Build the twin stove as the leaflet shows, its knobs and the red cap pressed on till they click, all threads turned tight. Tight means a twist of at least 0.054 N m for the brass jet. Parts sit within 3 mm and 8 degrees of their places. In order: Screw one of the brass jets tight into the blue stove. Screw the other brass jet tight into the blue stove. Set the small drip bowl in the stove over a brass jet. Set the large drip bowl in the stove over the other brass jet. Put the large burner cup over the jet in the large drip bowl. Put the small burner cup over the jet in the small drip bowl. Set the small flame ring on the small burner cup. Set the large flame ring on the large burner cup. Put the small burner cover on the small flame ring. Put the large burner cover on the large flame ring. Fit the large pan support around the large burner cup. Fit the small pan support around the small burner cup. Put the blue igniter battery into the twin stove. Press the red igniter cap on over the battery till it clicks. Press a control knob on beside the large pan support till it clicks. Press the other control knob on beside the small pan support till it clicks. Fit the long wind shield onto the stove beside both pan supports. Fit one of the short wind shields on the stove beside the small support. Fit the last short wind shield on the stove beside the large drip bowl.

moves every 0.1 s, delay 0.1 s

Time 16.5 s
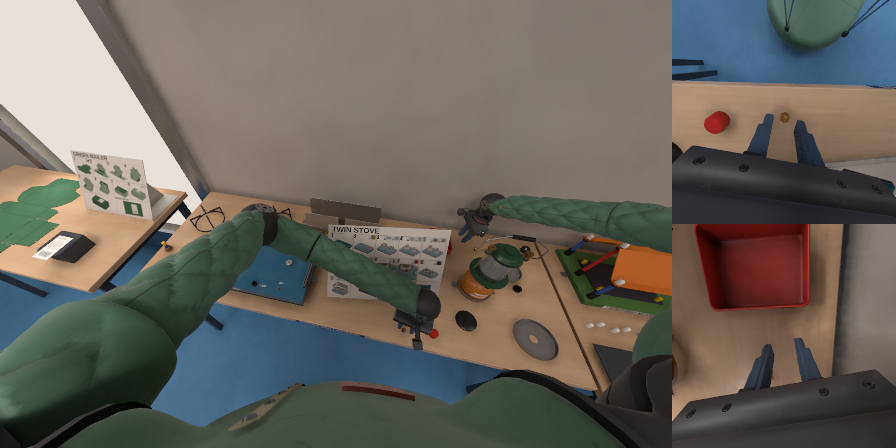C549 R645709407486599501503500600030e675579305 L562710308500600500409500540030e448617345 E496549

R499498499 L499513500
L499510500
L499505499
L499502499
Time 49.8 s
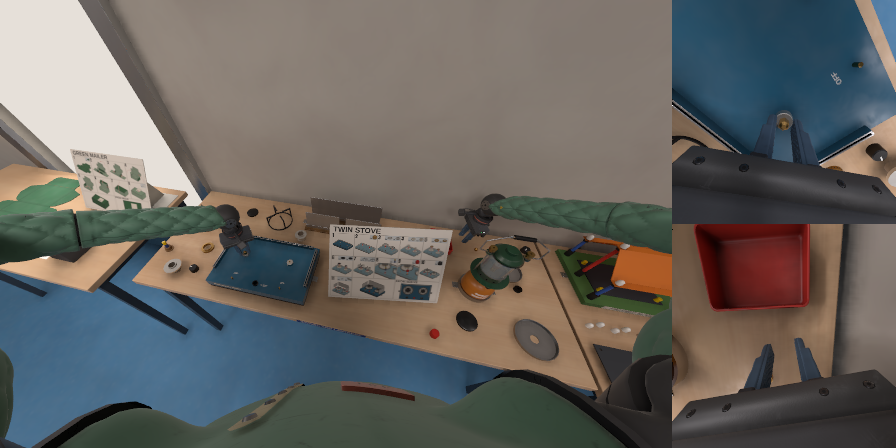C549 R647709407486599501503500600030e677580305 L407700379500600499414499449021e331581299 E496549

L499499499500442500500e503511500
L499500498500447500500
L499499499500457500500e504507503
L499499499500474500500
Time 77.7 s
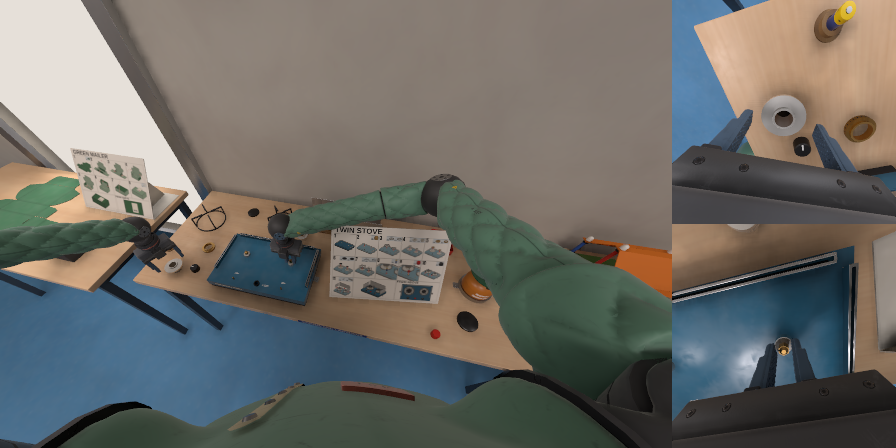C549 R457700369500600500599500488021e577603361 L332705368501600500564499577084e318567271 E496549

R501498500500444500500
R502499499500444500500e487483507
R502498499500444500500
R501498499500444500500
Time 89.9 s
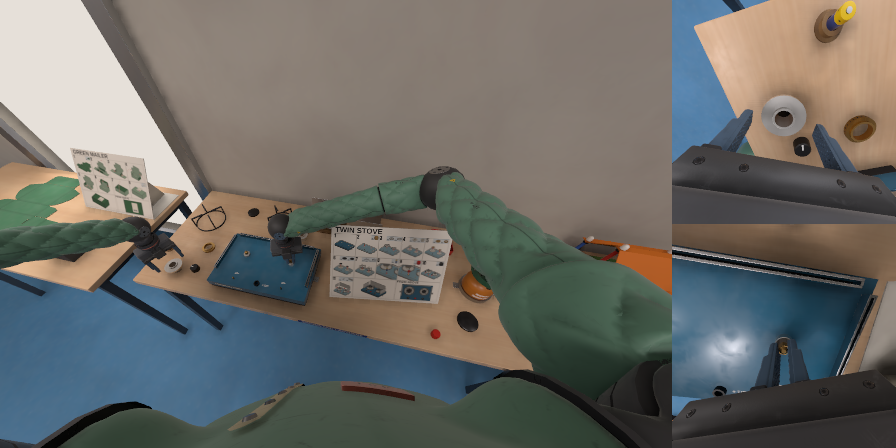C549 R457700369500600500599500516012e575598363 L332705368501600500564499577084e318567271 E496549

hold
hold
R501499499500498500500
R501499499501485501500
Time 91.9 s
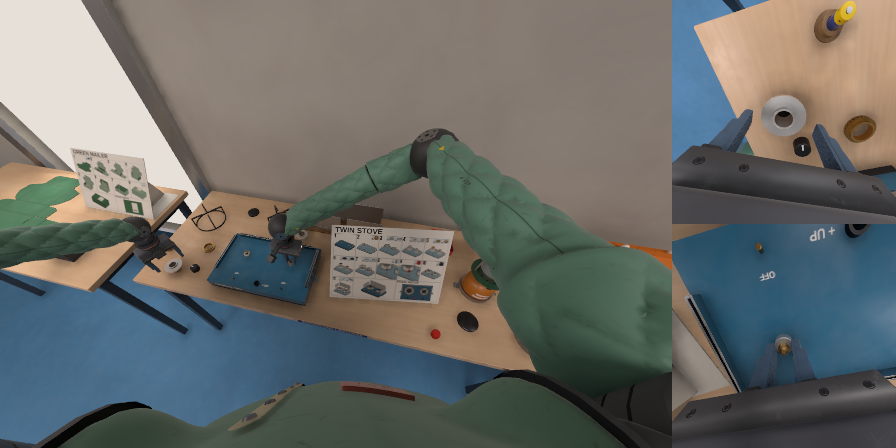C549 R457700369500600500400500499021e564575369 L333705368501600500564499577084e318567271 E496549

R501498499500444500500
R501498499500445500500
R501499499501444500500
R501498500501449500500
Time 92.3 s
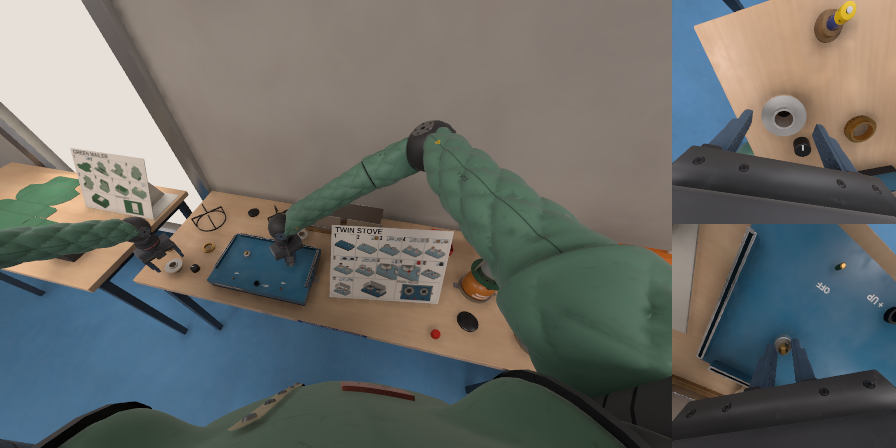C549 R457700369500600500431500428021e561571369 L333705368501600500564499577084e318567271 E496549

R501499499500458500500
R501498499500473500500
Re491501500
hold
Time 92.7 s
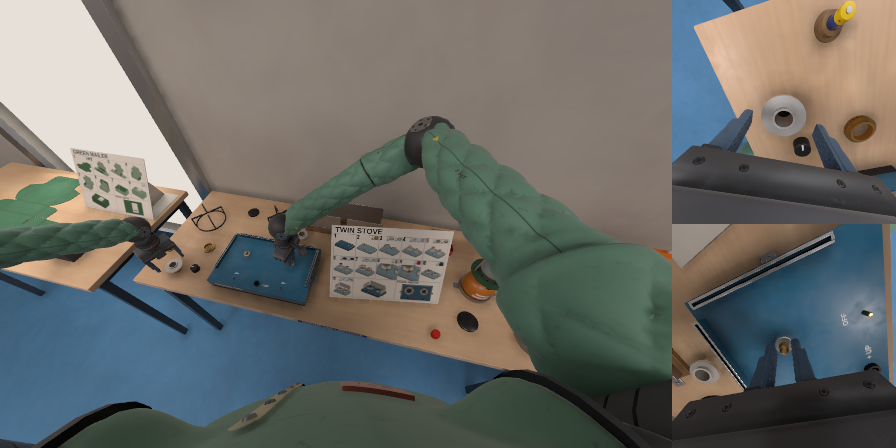C549 R457700369499600500465500406021e560570369 L333705368501600500564499577084e318567271 E496549

hold
R501498499500500500488
hold
hold
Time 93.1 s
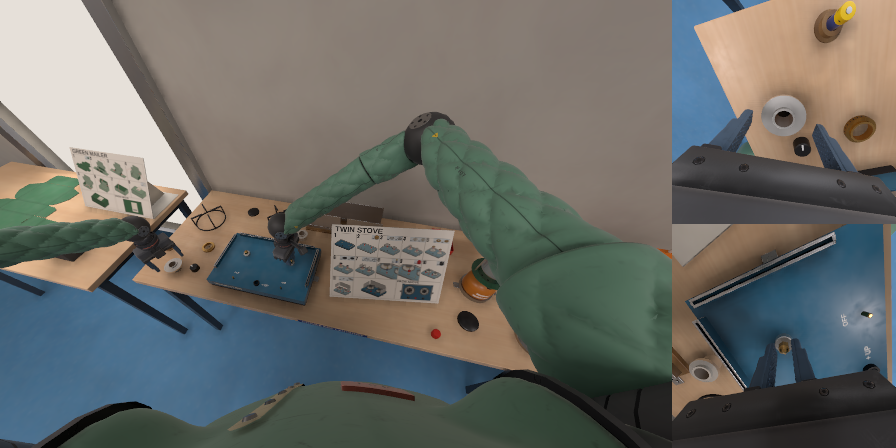C549 R457699369500600500465500406013e559568370 L333704368501600500564499577084e318566271 E496549

R502499499
R502499499500502500500
R502499499500514500496
R502499499500530500500
R502499499500543500500
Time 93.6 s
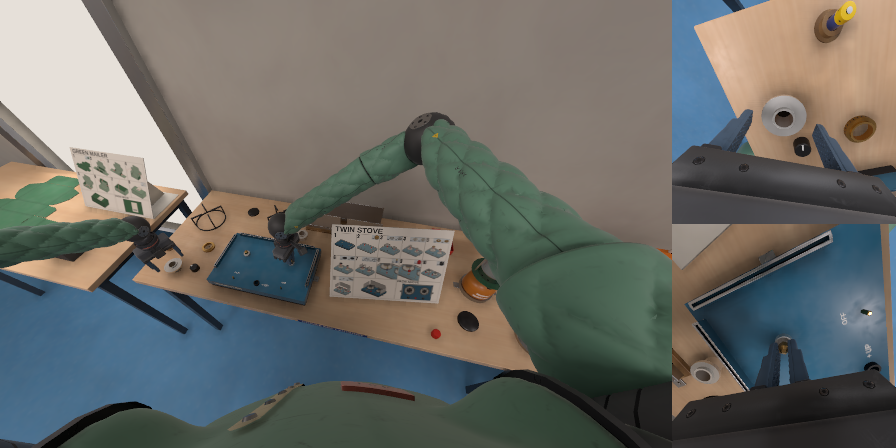C549 R457699369500600500453500412013e560569370 L333704368501600500564499577084e318566271 E496549

R502499499500551500500
R501499499500554500500
R501499498500556500500
R501499498500557500500e502516497
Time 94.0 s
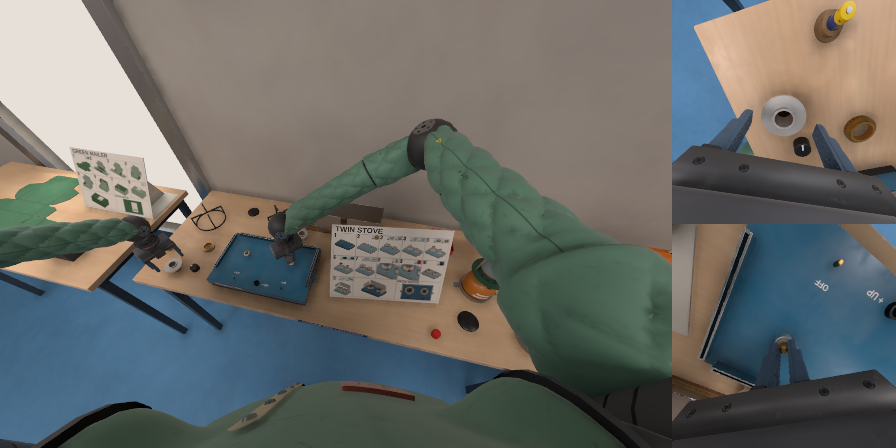C549 R457699369500600500411500455012e562572369 L333704368501600500564499577084e318566271 E496549

R501499498500556501500
R501499498500556501500e502516497
R501499498500556501500
R501499498499556500500
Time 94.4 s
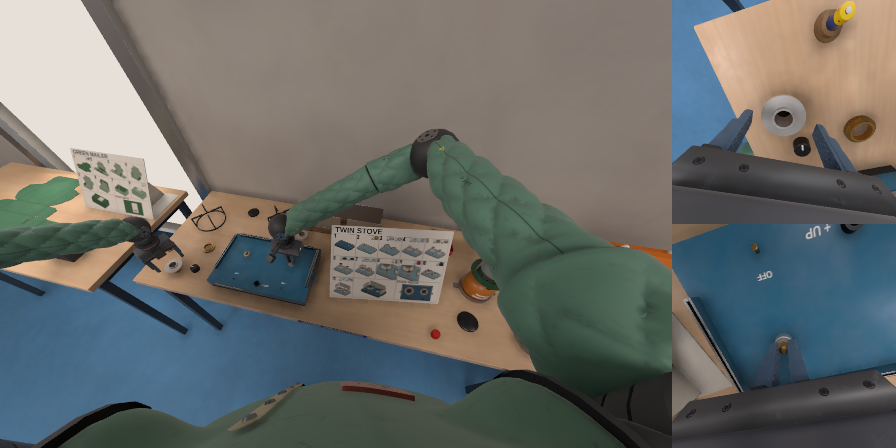C549 R457700369500600501406499533012e565577368 L333705368501600500564499577084e318567271 E496549

R500499498499556501500e502519496
R500499499500556501500
R500499499500556501500
R500499499500557501500e502518496
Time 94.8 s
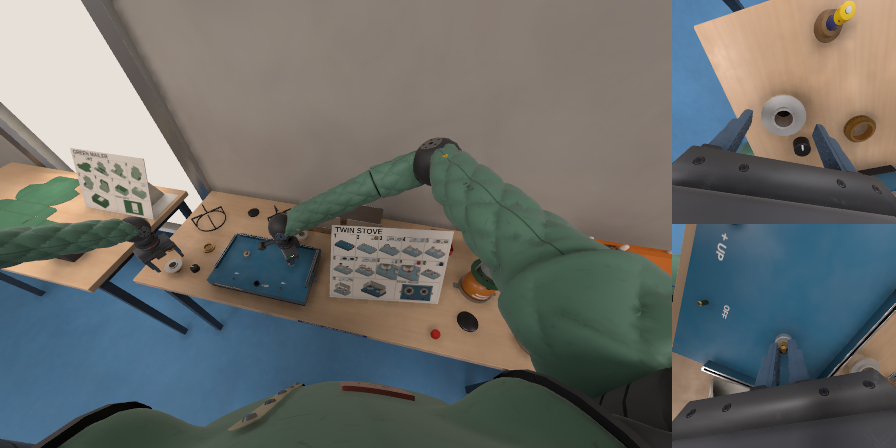C549 R457700369500600500457500591012e568582367 L332705368501600500564499577084e318567271 E496549

R500499499500556500500
R500499499500556500500
R500499499500555501500
R500499500500555501500
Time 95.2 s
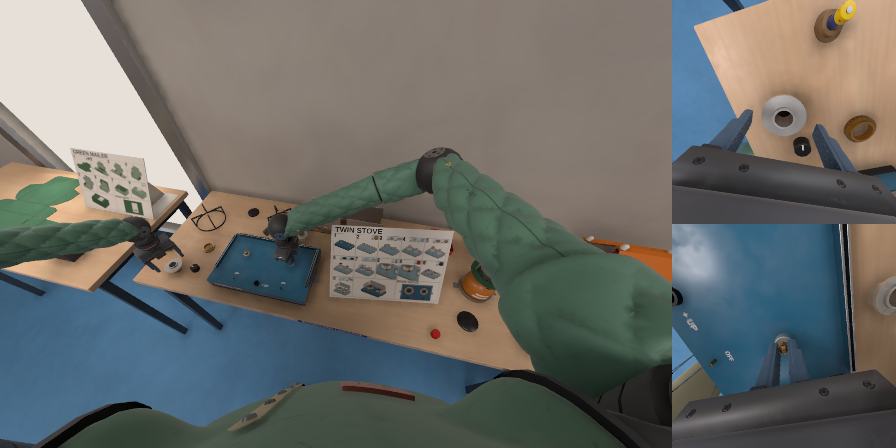C549 R457700369500600500545500589012e572590365 L332705368501600500564499577084e318567271 E496549

R500499500500555501500e500520494
R500499500500550501500
R500499500500543500500
R500499500500526500500
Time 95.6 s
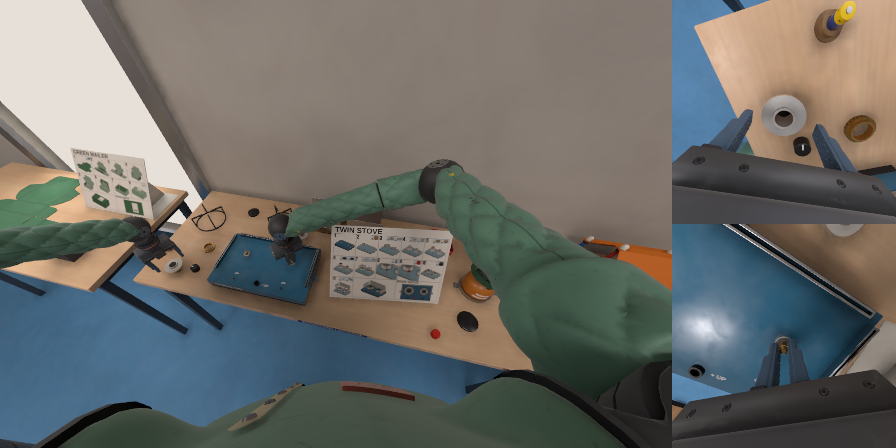C549 R457700369500600500593500536012e575597363 L332705369501600500564499577084e318567271 E496549

hold
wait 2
R501498499500500500500
hold
hold
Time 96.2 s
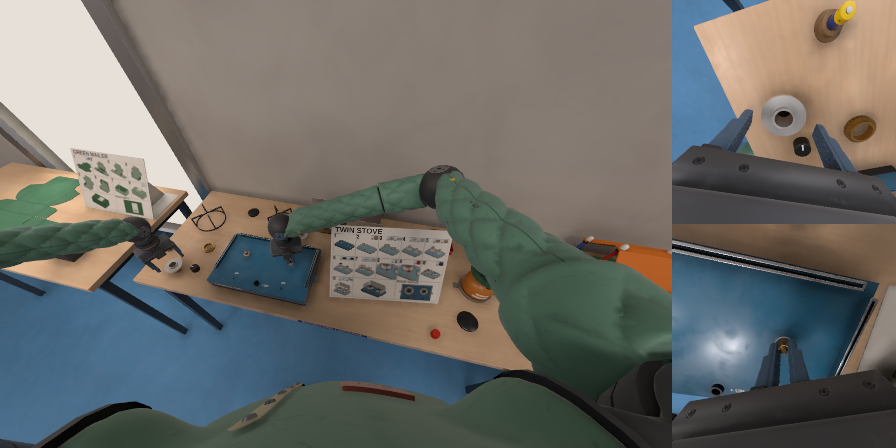C549 R457700369500600500598500520012e575598363 L332705369501600500564499577084e318567271 E496549

hold
R501498499500500500510
R501498499500500500509
hold
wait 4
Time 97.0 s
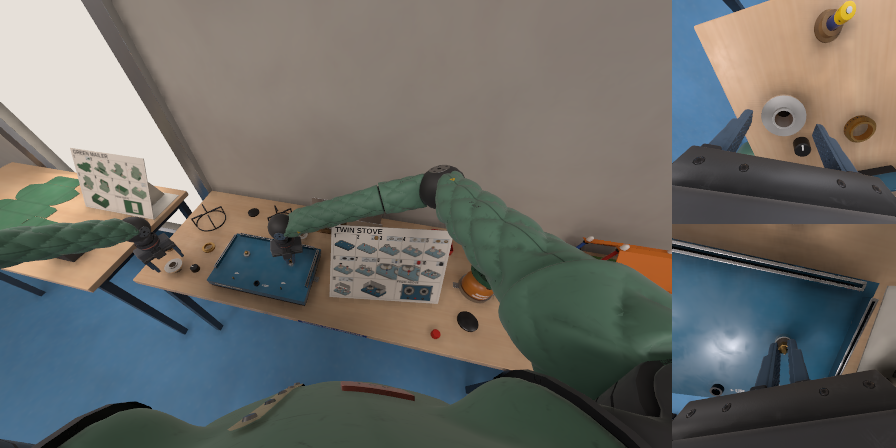C549 R457700369500600500598500520021e575598363 L332705368501600500564499577084e318567271 E496549

R501499499
R501499499501495501500
R501500500501481501500
R501499500500466500500
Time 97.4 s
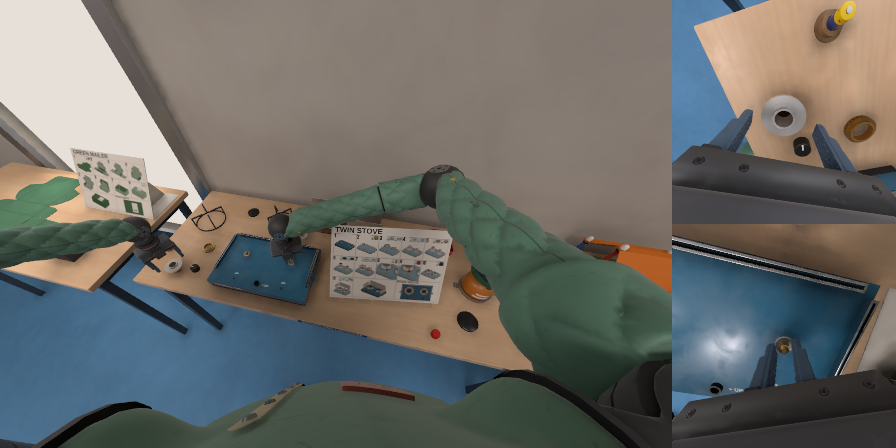C549 R457700369500600500597500525021e575598363 L332705368501600500564499577084e318567271 E496549

R500499500500454500500
R500498499500446500500e485484506
R501499499500444500500
R501498499500444500500
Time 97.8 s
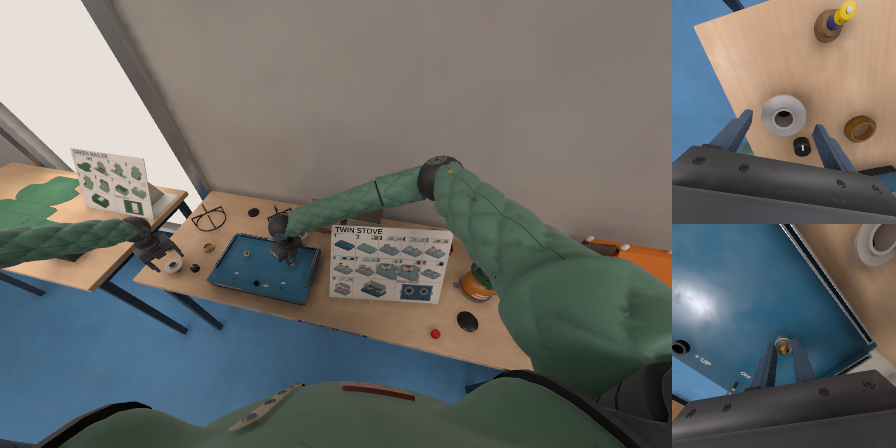C549 R457700369500600500551500586021e572590366 L332705368501600500564499577084e318567271 E496549

R501499499500444500500
R502498499501444500500e486486504
R501498499500444500500
R501498499500444500500
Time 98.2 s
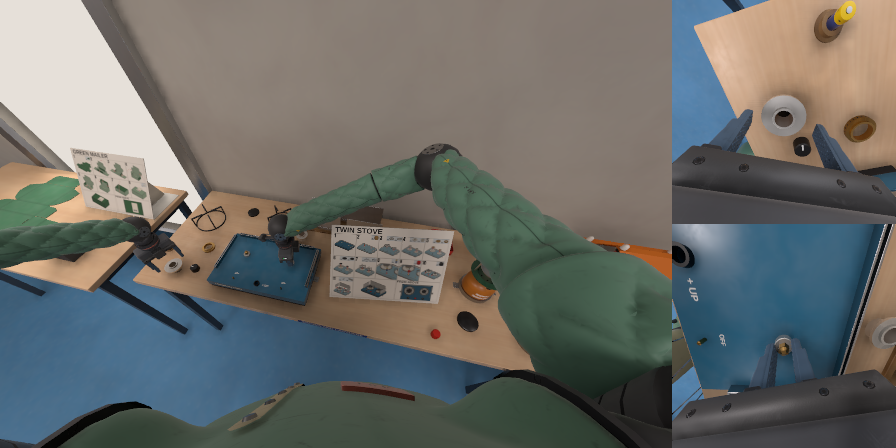C549 R457701369500600501484499599021e569585367 L332705368501600500564499577084e318567271 E496549

R501499499500443500500
R501498499500444500500
R501498499500444500500e486490502
R501498499500444500500
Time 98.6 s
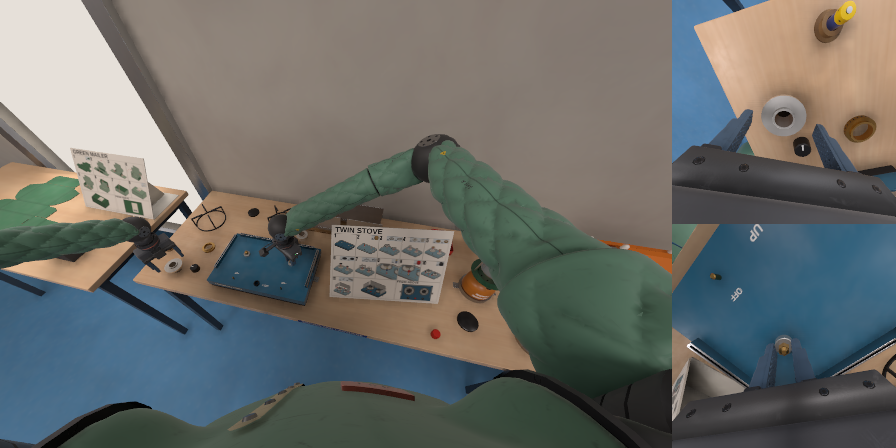C549 R457700369500600500417500556021e566580368 L332705368501600500564499577084e318567271 E496549

R501499499500444500500
R501498499500443500500
R501498499500444500500
R501499499500444500500e486493501
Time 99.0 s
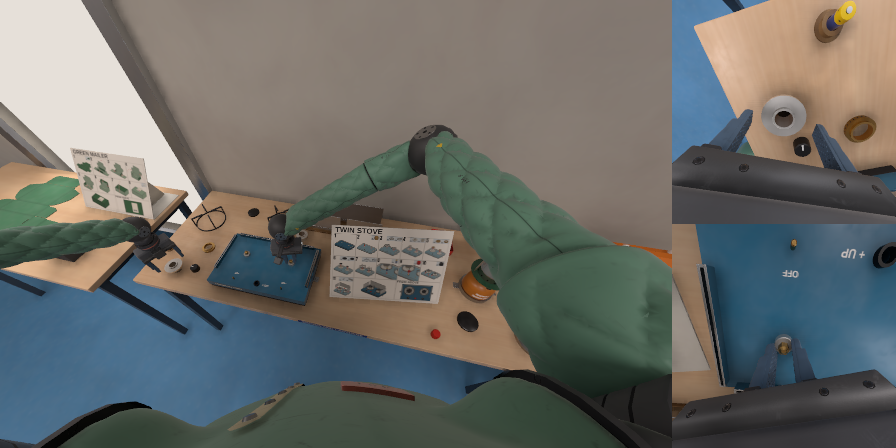C549 R457701369500600500405500470021e563574369 L333705368501600500564499577084e318567271 E496549

R501498499500443500500
R501498499501446500500
R501498498500453500500
R501499499500463500500
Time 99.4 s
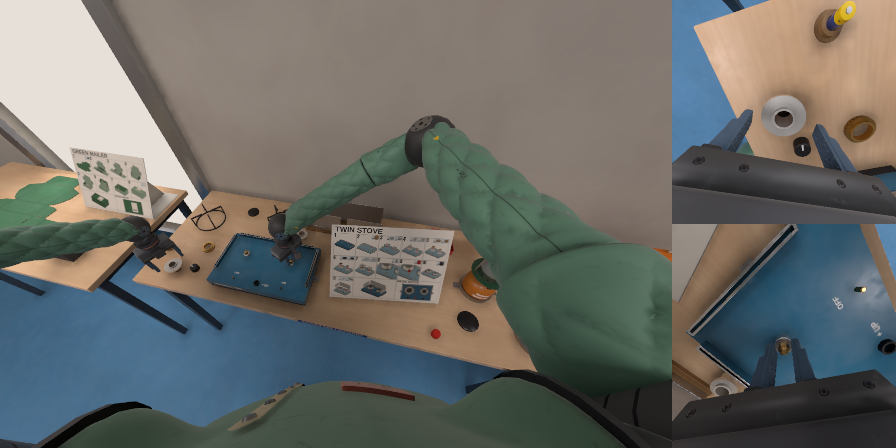C549 R457700369499600500445500416021e560569370 L333704368501600500564499577084e318567271 E496549

R501499500500479500500
hold
R501498499
hold
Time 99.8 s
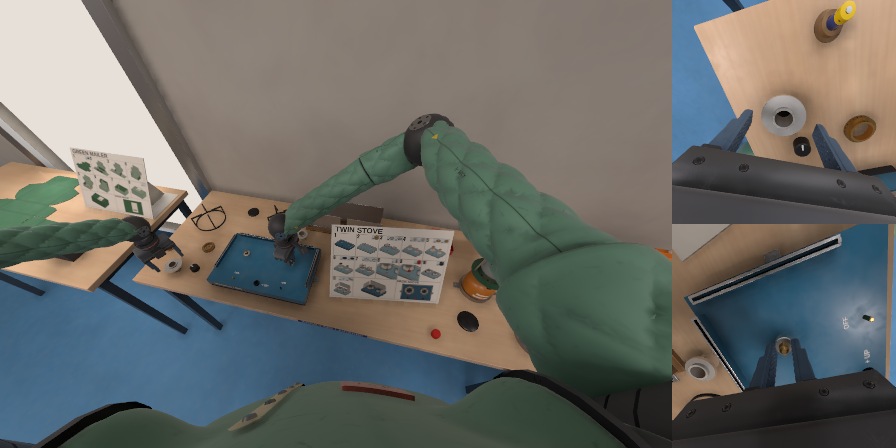C549 R457700369500600500469500405021e559568370 L333704368501600500564499577084e318566271 E496549

R501498499501500500487
hold
R502499499500500500500
R502499499
R502499499500505500500
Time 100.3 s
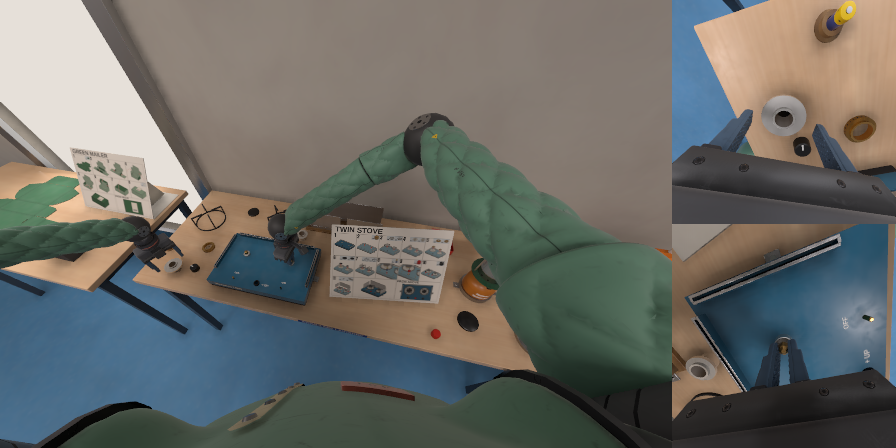C549 R457700369500600500469500405013e559568370 L333704368501600500564499577084e318567271 E496549

R502499499500520500500
R502499499500536500500
R502499499500548500500e500513498
R501499499500554500500
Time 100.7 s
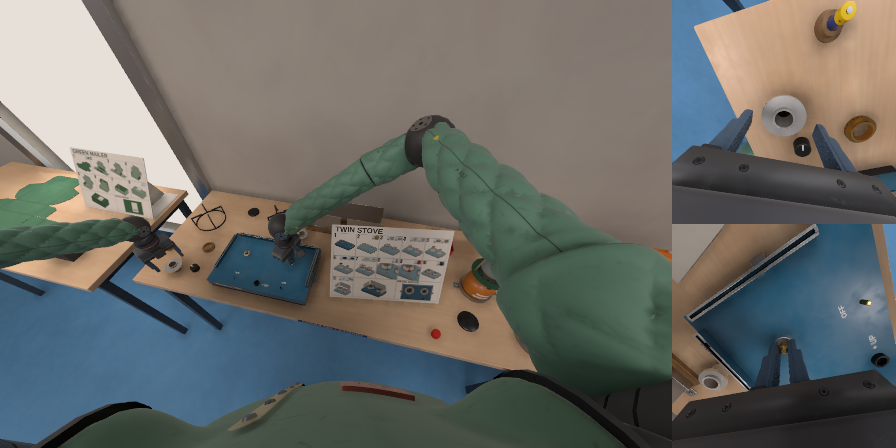C549 R457700369500600500445500416012e560570370 L333704368501600500564499577084e318566271 E496549

R501499499500558500500e499513498
R501499498500558501500
R501499498500559501500
R501499498499558500500
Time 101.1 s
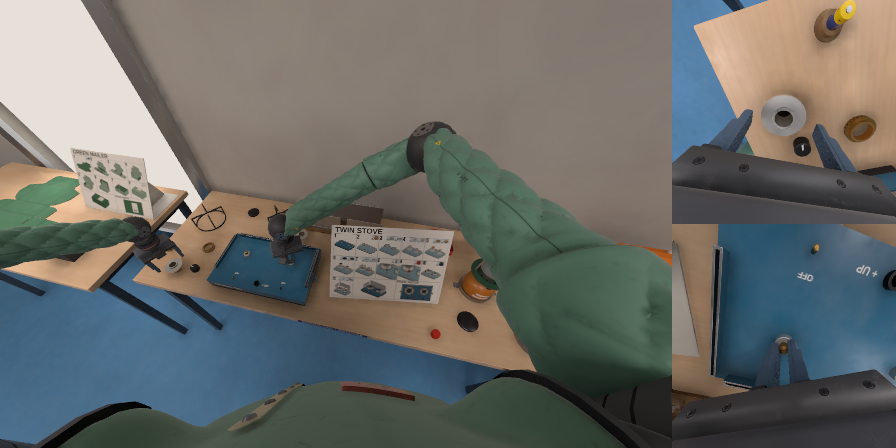C549 R457700369500600501400500491012e563574369 L333705368501600500564499577084e318567271 E496549

R501499498499557500500
R501499498500558501500e502517497
R500499498500557501500
R500499499500557501500
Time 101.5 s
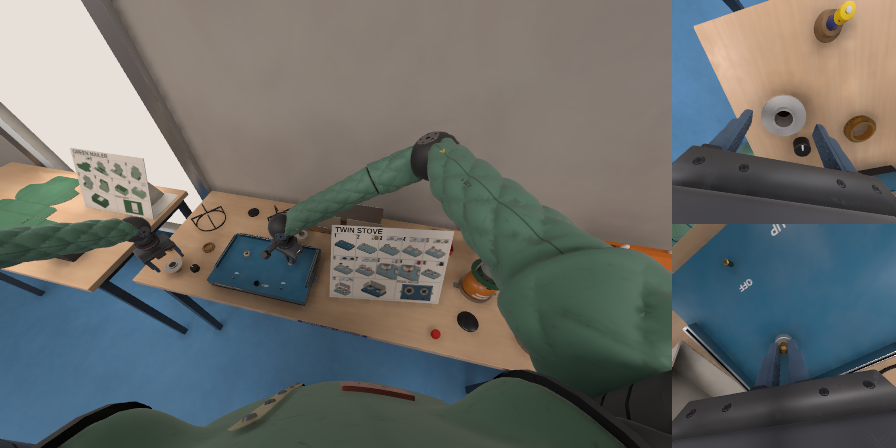C549 R457700369500600500419500559012e566578368 L333705368501600500564499577084e318567271 E496549

R500499499500548501500
R500499499500532501500
R500499499500522501500
R500499499500520500500
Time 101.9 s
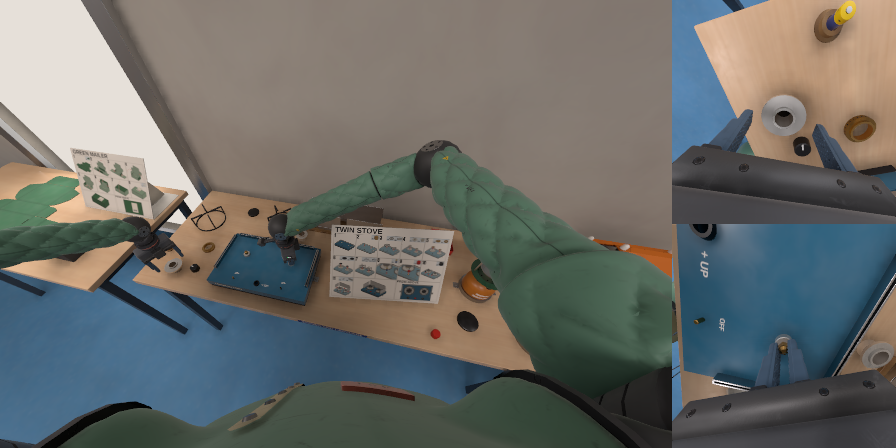C549 R457700369500600500472500596012e568583367 L332704368501600500564499577084e318567271 E496549

R500499499500519500500e496507498
R500499499500519501500
R500499499500527501500
R500499499500542501500
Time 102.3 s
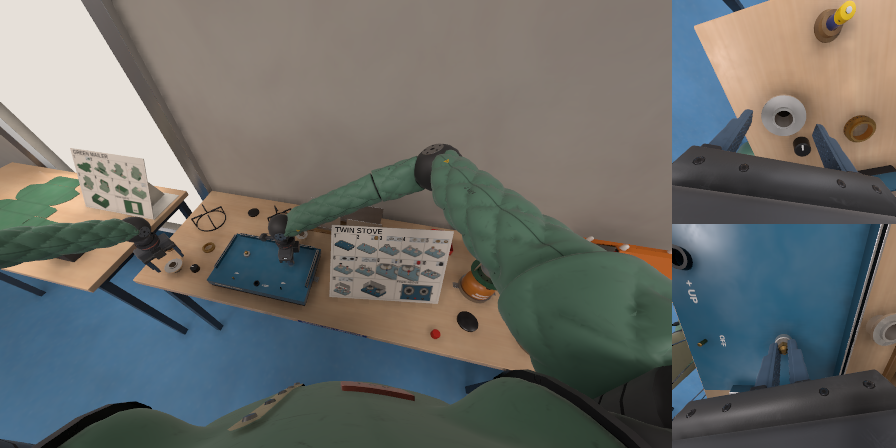C549 R457701369500600500500500600012e569585367 L332705368501600500564499577084e318567271 E496549

R500499499500553501500e501519495
R500499499500558501500
R500499500500556501500
R500499500500551500500
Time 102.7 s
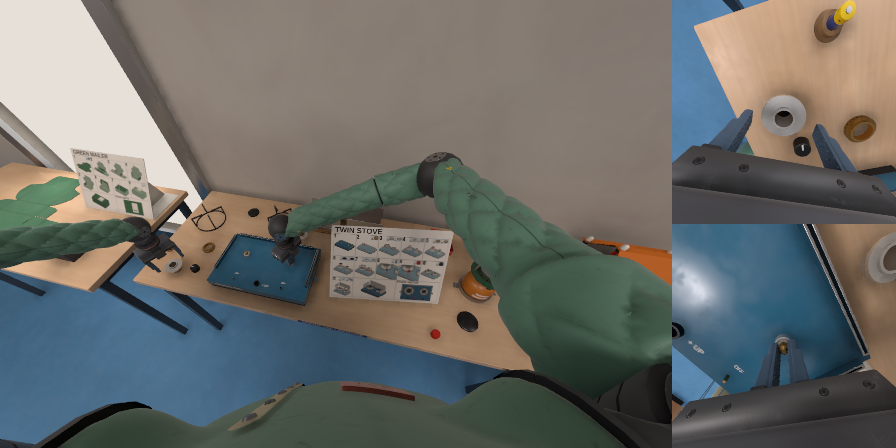C549 R457701369500600500563500578012e572591365 L332705368501600500564499577084e318567271 E496549

R500499500500536500500
R500499500500519501500
hold
hold
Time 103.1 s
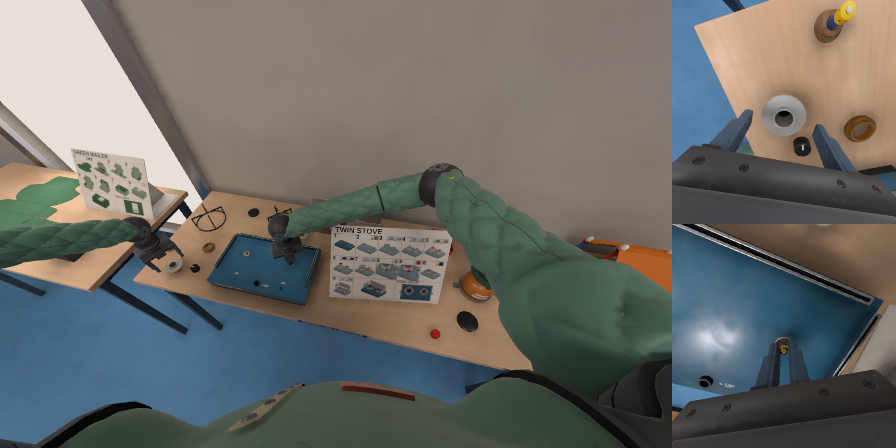C549 R457701369500600500594500534012e575597363 L332705369501600500564499577084e318567271 E496549

R500499500501500500510
R500499500501500500509
hold
hold
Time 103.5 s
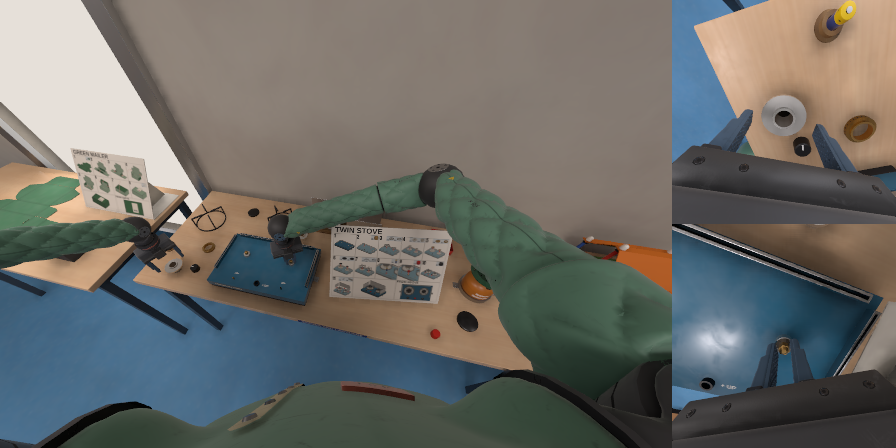C549 R457701369500600500594500533021e574597363 L332705369501600500564499577084e318567271 E496549

R502498499500498501500
R502498499500485500500e492495502
R501498499500470500500
R500498499500457500500
